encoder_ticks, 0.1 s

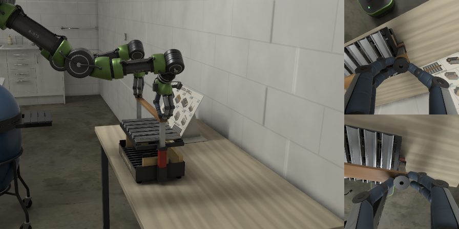R joints 10 48 49 39 -111 74, 704 -269 306, 0 0 -100, 26 -96 0, 29, tips 0 -23 143, 12 21 145, -12 26 146. L joints -15 39 65 -38 -93 -109, 703 125 307, -1 -1 -100, 47 88 -1, 22, tips 0 20 143, 12 -22 146, -12 -17 145. Torso joints 830. Base. Camera 249 -1731 728, 31 91 -26, 95 -31 2
2164,2590,2611,2487,780,2893,29,0,-23,143,12,21,145,-12,26,146,1879,2492,2793,1612,990,806,22,0,20,143,12,-22,146,-12,-17,145,830,0,0,2048

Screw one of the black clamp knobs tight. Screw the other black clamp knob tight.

2163,2590,2611,2488,779,2893,14,0,-18,142,12,3,139,-12,25,146,1886,2452,2862,1659,1076,641,8,0,11,141,12,-12,144,-12,-11,143,831,0,0,2048
